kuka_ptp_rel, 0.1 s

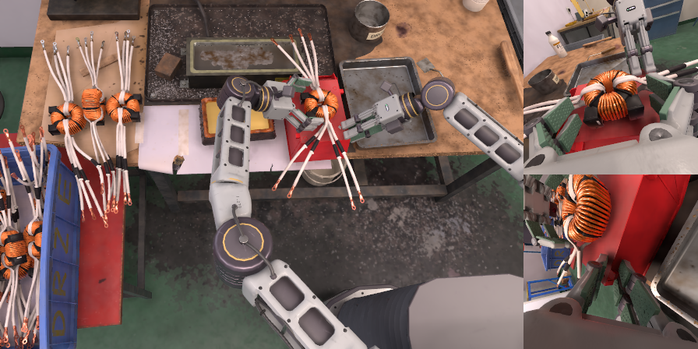R joints 65 6 -63 56 95 -66 32, 666 162 257, -6 73 -68, 5 -67 -74, 22. L joints 78 44 -92 49 -22 72 83, 731 271 287, 13 -90 -42, -99 -15 1, 110. Torso joints 141. Camera 195 499 1179, 36 -8 -93, -6 -100 6

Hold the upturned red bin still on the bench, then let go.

R: GRIP(20.9)
L: PTP_REL {A1 0.54, A2 0.79, A3 0.13, A4 -0.15, A5 -0.14, A6 1.12, A7 0.23}
